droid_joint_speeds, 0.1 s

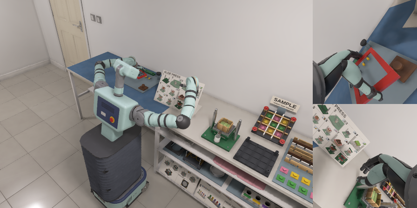R joints -7 107 52 105 130 -96 52, 458 -400 313, -1 0 -100, 100 8 -1, 17, tips 13 24 105, 20 54 105, 5 54 105. L joints 91 78 -71 91 95 -68 49, 645 325 147, 2 7 -100, -99 13 -1, 81, tips 13 21 97, 18 -97 100, 3 -97 100. Torso joints 159. Base. Camera -742 -1005 1240, 62 49 -61, 64 -77 3

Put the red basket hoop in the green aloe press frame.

[0.00, 0.00, 0.00, 0.00, 0.00, 0.00, 0.00, 0.78, 0.000, 0.000, 0.000, 0.000, 0.000, 0.000, 0.000, 0.000, 0.000, 0.38, -0.21, 0.15, -0.27, 0.47, -0.47, -0.23, 0.00, 0.000, 0.000, 0.000, -0.006, -0.006, -0.011, 0.010, 0.013, 0.004, 0.000, 0.000, 0.000, 0.00]
